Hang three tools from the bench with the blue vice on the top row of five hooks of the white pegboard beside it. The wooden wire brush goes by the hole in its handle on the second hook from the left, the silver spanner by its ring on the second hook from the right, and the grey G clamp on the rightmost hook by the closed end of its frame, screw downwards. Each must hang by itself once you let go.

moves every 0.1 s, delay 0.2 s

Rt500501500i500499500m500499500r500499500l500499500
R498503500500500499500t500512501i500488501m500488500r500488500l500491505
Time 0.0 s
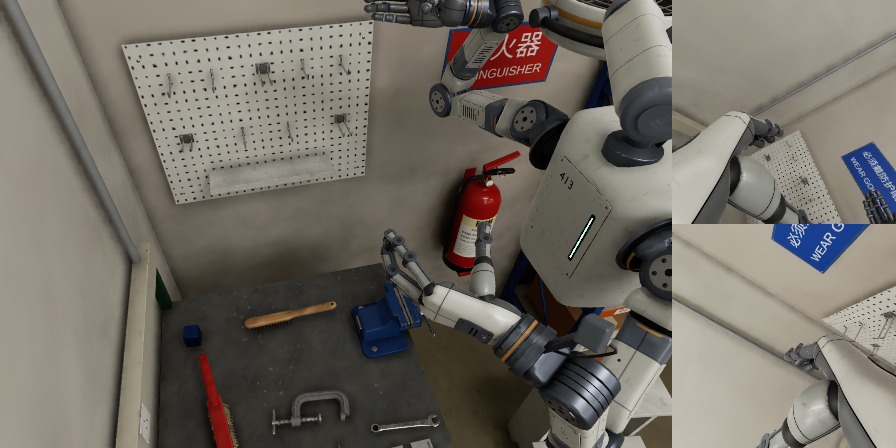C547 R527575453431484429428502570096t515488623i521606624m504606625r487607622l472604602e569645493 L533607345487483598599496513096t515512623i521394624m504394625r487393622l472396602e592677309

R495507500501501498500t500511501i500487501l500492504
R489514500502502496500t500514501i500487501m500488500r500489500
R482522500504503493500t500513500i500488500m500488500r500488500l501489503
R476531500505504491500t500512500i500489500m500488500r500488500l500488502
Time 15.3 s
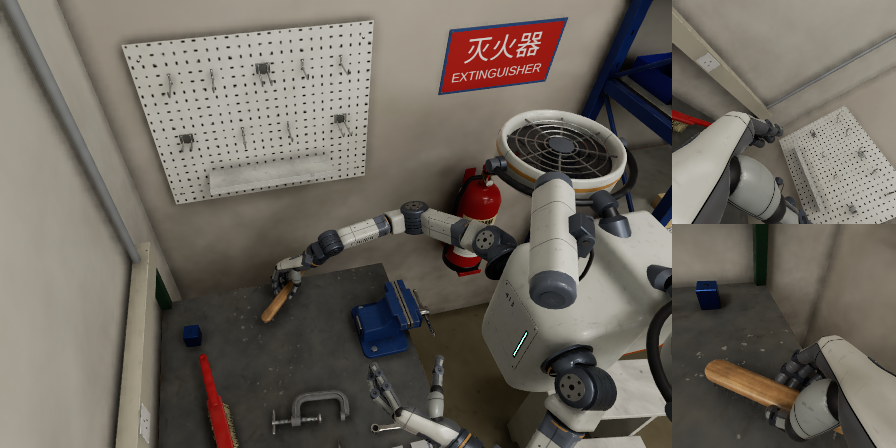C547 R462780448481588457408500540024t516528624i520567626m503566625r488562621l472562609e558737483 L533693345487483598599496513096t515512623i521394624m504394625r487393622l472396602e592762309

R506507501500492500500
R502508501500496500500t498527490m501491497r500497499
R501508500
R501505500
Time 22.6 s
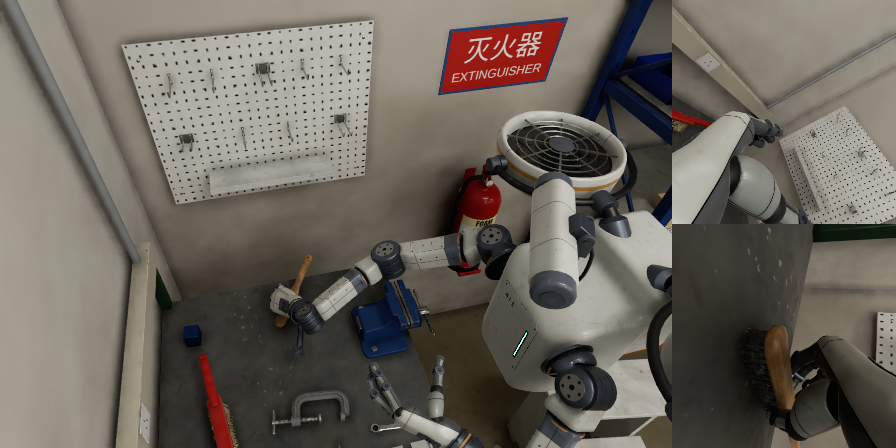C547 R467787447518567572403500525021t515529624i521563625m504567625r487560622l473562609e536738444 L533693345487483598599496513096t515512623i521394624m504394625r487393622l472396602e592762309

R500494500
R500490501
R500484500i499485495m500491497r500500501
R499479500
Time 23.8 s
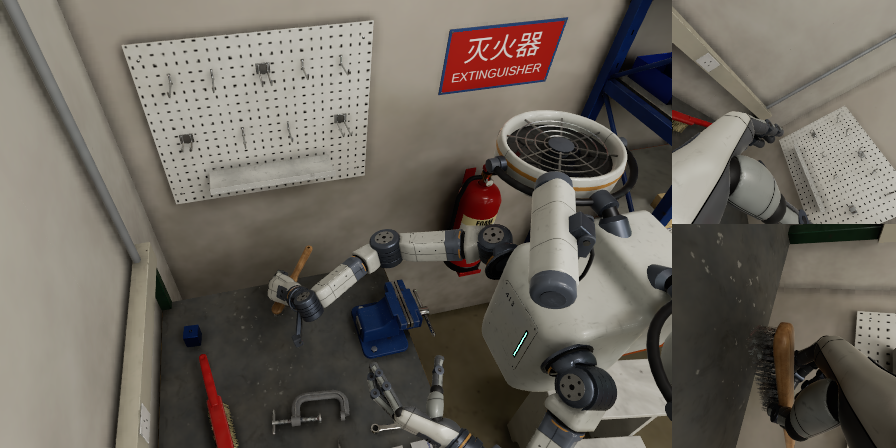C547 R467772447518567572403500525019t516531624i521564625m504567625r488558621l473561609e534732449 L533693345487483598599496513096t515512623i521394624m504394625r487393622l472396602e592762309

hold
R500498500 L500498500
R500494500r500499500e499493499 L500494500e500494500
R500487500e500486499 L500488500e501487501
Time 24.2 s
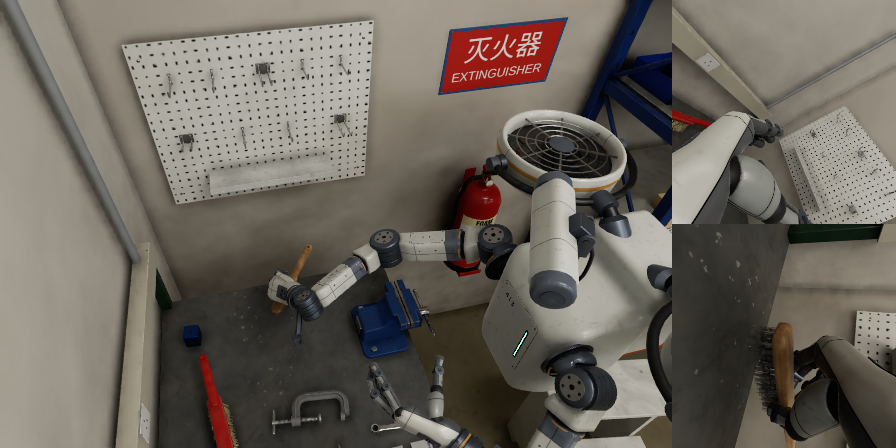C547 R467772447518567572403500525019t516531624i521564625m505567625r488558621l473561609e534731449 L533693345487483598599496513096t515512623i521394624m504394625r487393622l472396602e592762309

R500481500e500480499 L500481500e501481501
R500477500r500501500e500477500 L501477500e499477499
R500472500e499475500 L500472500e496474497
R500475500e499478500 L500475500e498477498
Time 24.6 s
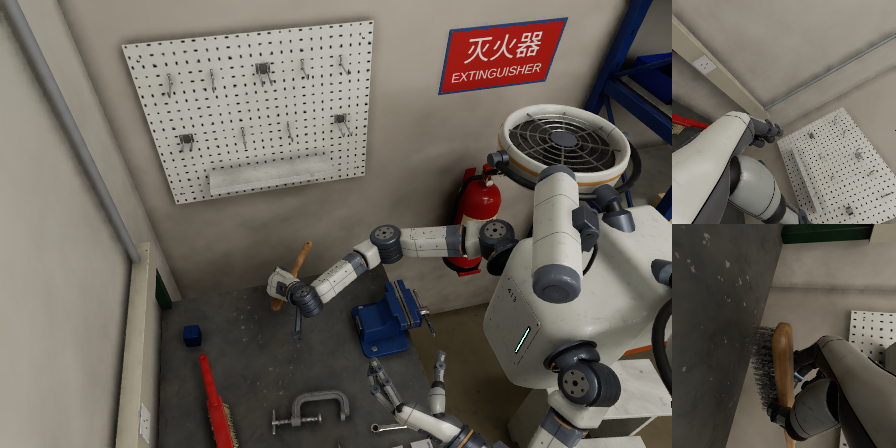C547 R467767447518567572403500525019t516531624i521564625m505567625r488557621l473561609e534726449 L533687345487483598599496513096t515512623i521394624m504394625r487393622l472396602e592757309

R500478500r500499500e500479499 L500479500e500479500
R500478500e500478499 L500479500e500479500
R500478499e500478500 L500479500e500479500
R500479500m500487494r500501500e500479500 L500480500e500480500
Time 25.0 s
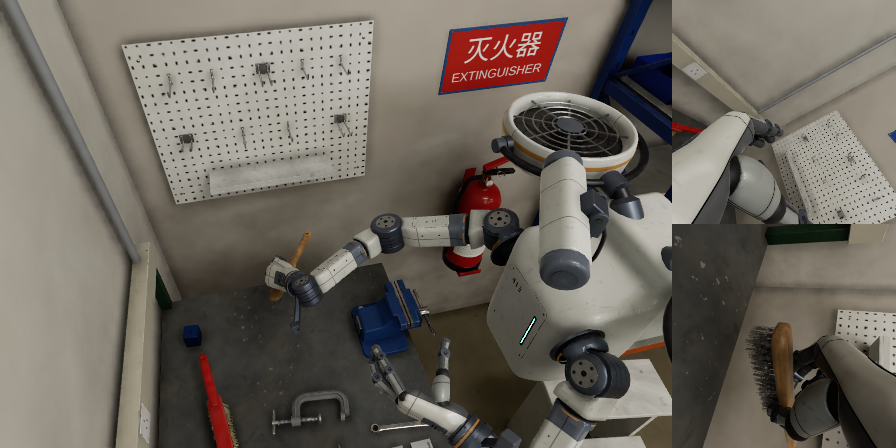C547 R467756447518567572403500525019t516531624i521564625m505567625r488558621l473561609e534716449 L533676345487483598599496512096t515512623i521394624m504394625r487393622l472396602e591746308

R500480500e500480500 L500480500e500480500
R500481500e500481499 L500481500e501481500
R500481500r500499500e500481499 L500481500e501481500
R500480500e500480500 L500480500e500480500
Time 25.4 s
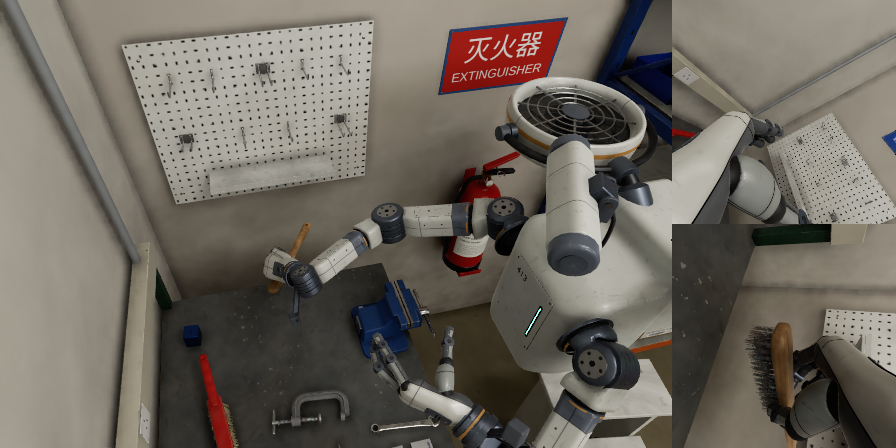C547 R466747447518567572403500525019t516531624i521564625m504567625r488558621l473561609e534707449 L533667345487483598599496513096t515512623i521394624m504394625r487393622l472396602e591737308

R500479500e500480500 L500480500e500480500
R500482500t502530488r500501500e500480499 L500482499e501482501
R501488500e500483498 L501488499e504486504
R500494500 L500494500e503493503
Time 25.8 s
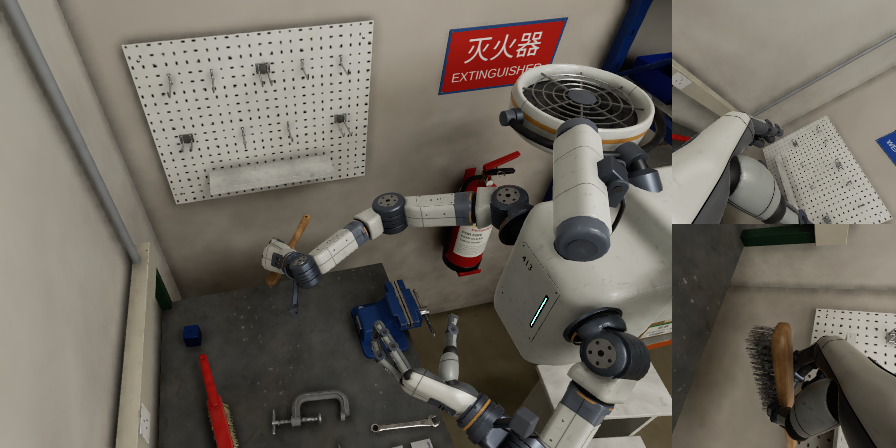C547 R466738447518567572403500525019t516531624i521564625m504567625r487557621l473561609e534698449 L533658345487483598599496513096t515512623i521394624m504394625r487393622l472396602e591728308

hold
Ri499480493r500499500 L500500500
R500498499
hold
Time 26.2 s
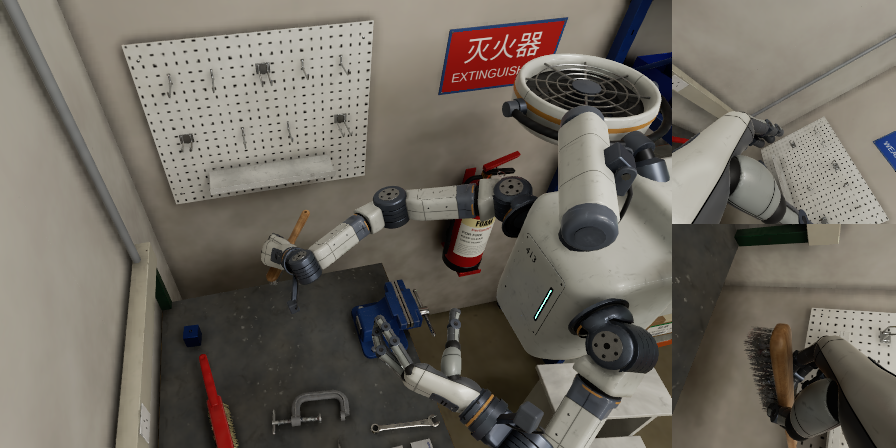C547 R467735447518567572403500525019t516531624i521563625m504567625r487558621l473561609e534694448 L533655345487483598599496513096t515512623i521394624m504394625r487393622l472396602e592725309

Rt502530487m500487494r500501500
R500495498501499500500
R500489495502498500500
R500479489503496500500r500499500
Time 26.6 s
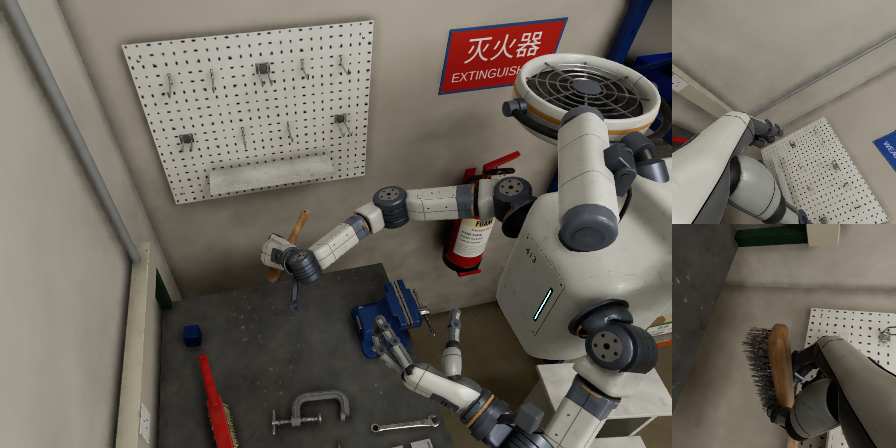C547 R467735447518567572403500525019t515530624i522563625m504567625r487557621l473561609e534694448 L533655345487483598599496513096t515512623i521394624m504394625r487393622l472396602e592725309

R500470483504493500500
R499461480506491500500
R499455478507490500500r500501500
R498452479507490500500
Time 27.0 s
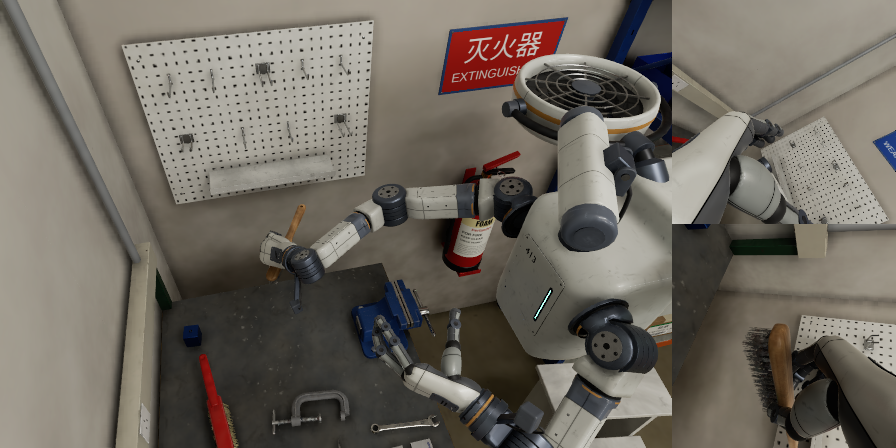C547 R466726443513564576402499518019t515530624i522563625m504567625r487557621l473561609e533691448 L533655345487483598599496513096t515512623i521394624m504394625r487393622l472396602e592725309

R497453481507490500500
R496453485507489500500m501486494r501499500
R495453489507489501500e498475500
R494454495508489501500
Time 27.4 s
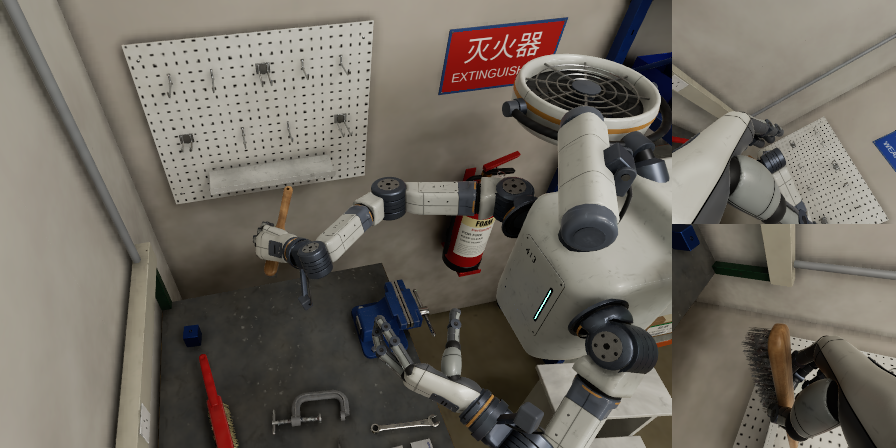C547 R465706434501556583400497503019t515531624i522563625m504567625r487558621l473561609e532683445 L533655345487483598599496513096t515512623i521394624m504394625r487393622l472396602e592725309

R492455501508488500500
R489455508508487500500
R488458515508487501500
R487460522508488501500
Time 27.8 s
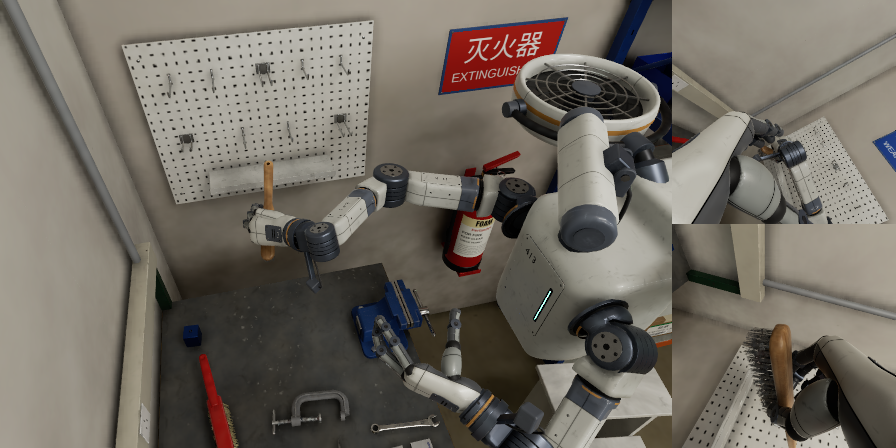C547 R462685431485546588401497485019t515530624i522563625m505567625r488558621l473561609e531673446 L533655345487483598599496512096t515512623i521394624m504394625r487393622l472396602e592725309

R486462527508488501500
R485465531508488500500
R485469534508488500500
R486472535507489501500t503530487r499500500e513491526
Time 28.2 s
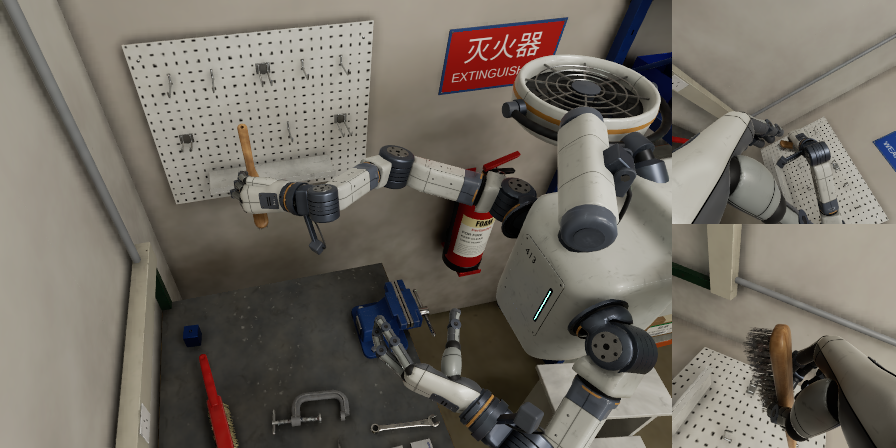C547 R455667440468535588406499466019t515530624i522563625m505567625r488558621l473561609e534666455 L533655345487483598599496513096t515512623i521394624m504394625r487393622l472396602e592725309

R489478530506491501500
R492484522505493501500
R494489514503495500500t503530488r501499500
R497494507
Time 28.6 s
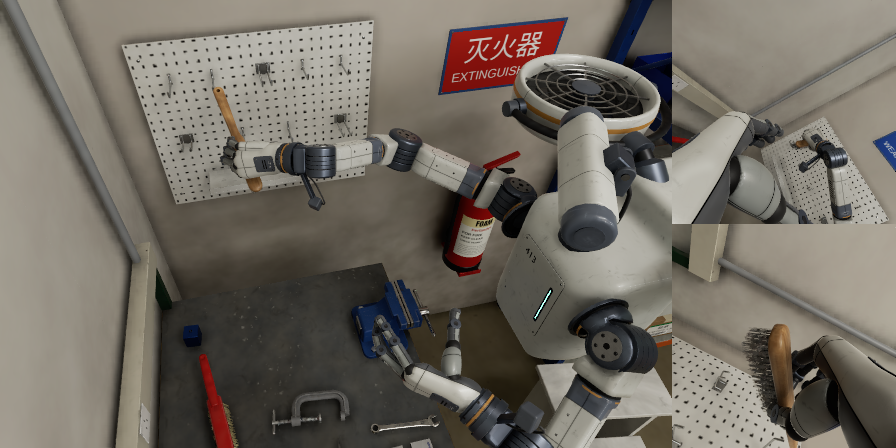C547 R449654454454525585412503452019t515530624i522563625m505567625r487557621l473561609e539663465 L533655345487483598599496513096t515512623i521394624m504394625r487393622l472396602e592725309

hold
R500500500500500501500
hold
hold
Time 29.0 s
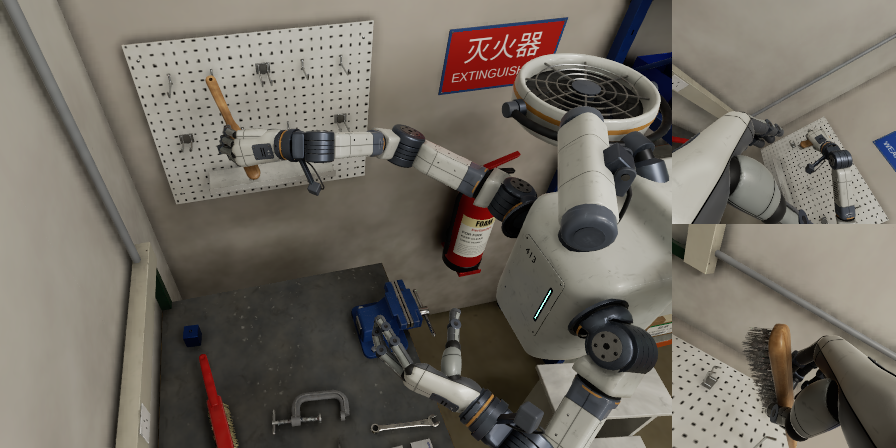C547 R447651458451523584415505448019t516530624i522563625m505567625r488557621l473561609e540662468 L533655345487483598599496513096t515512623i521394624m504394625r487393622l472396602e592725309

R501501501
R501503503500499499500
R501506506500498499500
R502508508500498499500
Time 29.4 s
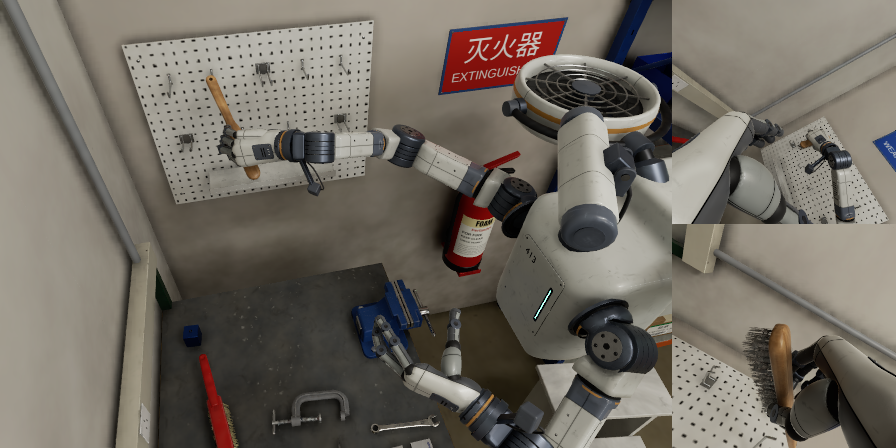C547 R447651459450522584415504448019t516530624i522563625m505567625r488557621l473561609e540663468 L533655345487483598599496513096t515512623i521394624m504394625r487393622l472396602e592725309

R502508507500498499500
R501505505
hold
R500501501
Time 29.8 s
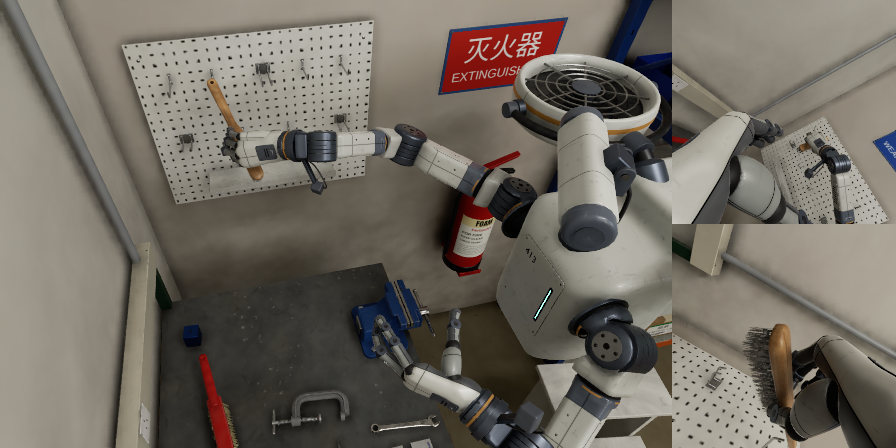C547 R448655461448523582416505446019t516530624i522563625m505567625r488557621l473561609e542664472 L533655345487483598599496513096t515512623i521394624m504394625r487393622l472396602e592725309

hold
hold
R500500501501499500500
R500501502
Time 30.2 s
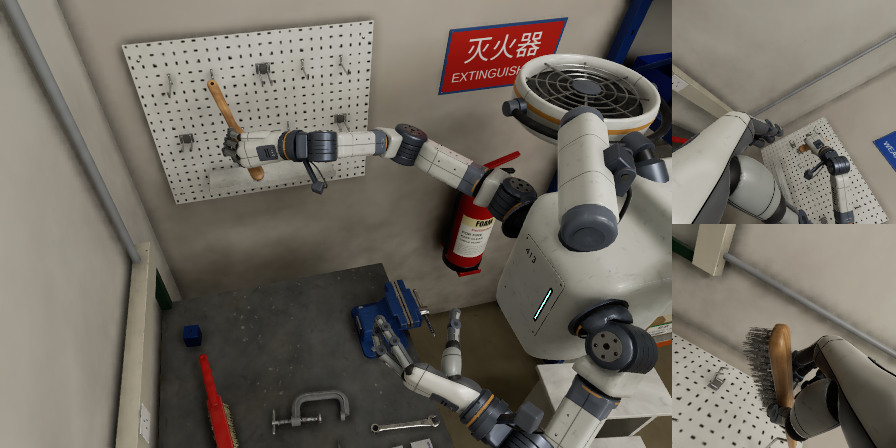C547 R448655462448523582416506445019t516530624i522563625m505567625r488557621l473561609e542665472 L533655345487483598599496513096t515512623i521394624m504394625r487393622l472396602e592725309

R500505503501499500500
R499508504502499500500
R499510505503500500500
R499510505503500501500
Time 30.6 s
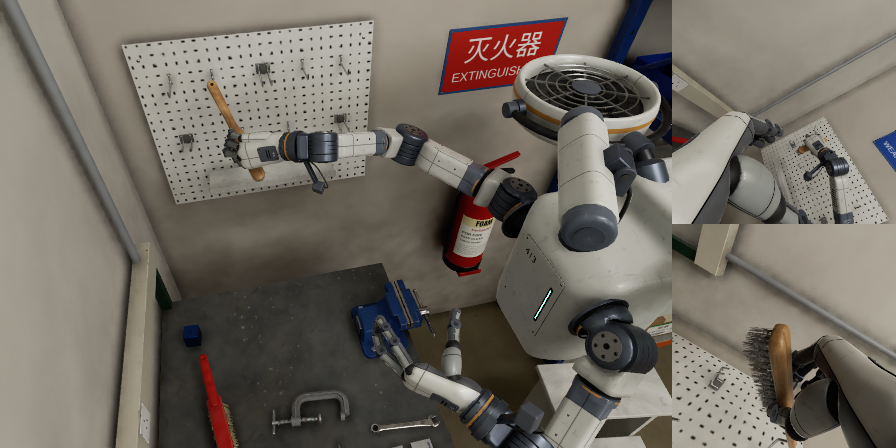C547 R447657463447522582417506444019t516530624i522563625m505567625r488557621l473561609e543666473 L533655345487483598599496513096t515512623i521394624m504394625r487393622l472396602e592725309

R499510505502500501500
R499510505502500501500
R499508504
R500506503501500500500
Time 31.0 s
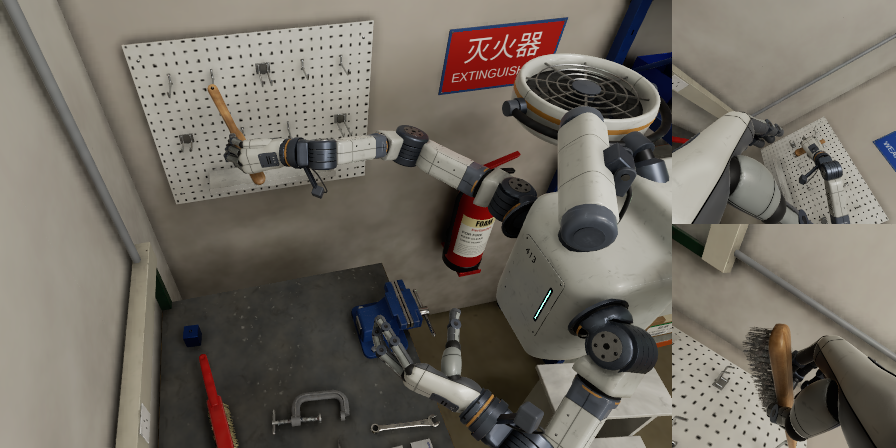C547 R447661466447518583417508445019t516530624i522563625m505567625r488557621l473561609e544668475 L533655345487483598599496513096t515512623i521394624m504394625r487393622l472396602e592725309

R500502501
hold
hold
R499504502503500501500
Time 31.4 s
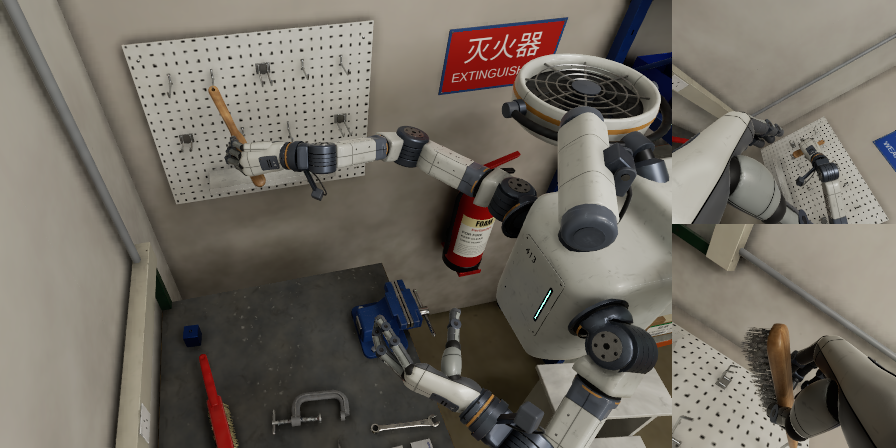C547 R447663467446516583417508445019t516530624i522563625m505567625r488557621l473561609e545669476 L533655345487483598599496513096t515512623i521394624m504394625r487393622l472396602e592725309

R498508504506501502500
R496514508510502503500
R494517511513502504500t504530488m500486493r500499499
R493519514515501505500
